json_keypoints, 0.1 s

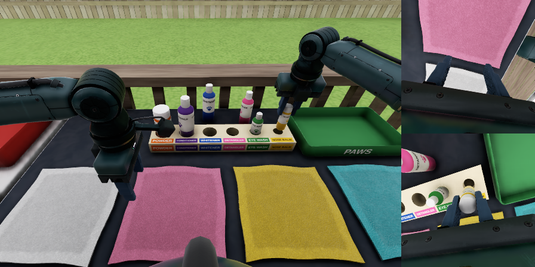R 603 -265 135, 17 -1 -98, -6 -100 0, 27. L 355 142 129, 0 0 -100, -100 0 0, 60. Base. Head 0 42. Camera 113 0 481, 74 0 -67, 0 -100 0
{"right": {"points": [582.2, -263.6, 253.6, 604.6, -241.1, 135.5, 601.6, -288.2, 135.4]}, "left": {"points": [354.6, 141.9, 249.3, 314.5, 142.0, 129.2, 395.0, 142.1, 129.3]}, "base": [0.0, 0.0, 0.000], "head": [-0.001, 0.731]}

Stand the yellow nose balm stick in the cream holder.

{"right": {"points": [588.0, -265.7, 243.8, 610.7, -245.0, 125.7, 607.9, -289.1, 125.7]}, "left": {"points": [354.5, 141.9, 249.2, 314.4, 142.0, 129.2, 394.8, 142.0, 129.3]}, "base": [-0.1, 0.0, 0.000], "head": [-0.004, 0.733]}
